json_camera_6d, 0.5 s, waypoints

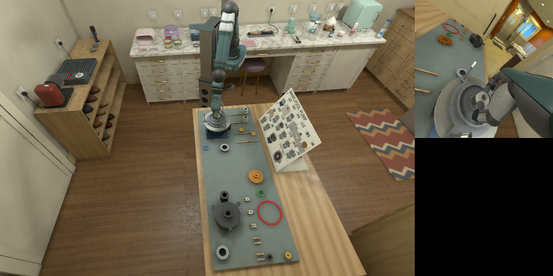R 60 -134 1248, 9 64 76, -34 74 -59, 14, tips 18 26 107, 17 66 108, 6 45 63. Base. Camera 1921, 0 -63 -78
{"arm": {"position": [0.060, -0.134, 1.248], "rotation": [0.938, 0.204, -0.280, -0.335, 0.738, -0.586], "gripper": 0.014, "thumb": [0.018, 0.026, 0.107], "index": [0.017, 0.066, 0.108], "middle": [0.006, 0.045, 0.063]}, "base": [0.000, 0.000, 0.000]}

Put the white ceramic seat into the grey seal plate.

{"arm": {"position": [0.060, -0.126, 1.258], "rotation": [0.938, 0.204, -0.280, -0.335, 0.738, -0.586], "gripper": 0.000, "thumb": [0.018, 0.030, 0.105], "index": [0.018, 0.060, 0.106], "middle": [0.006, 0.045, 0.063]}, "base": [0.000, 0.000, 0.000]}
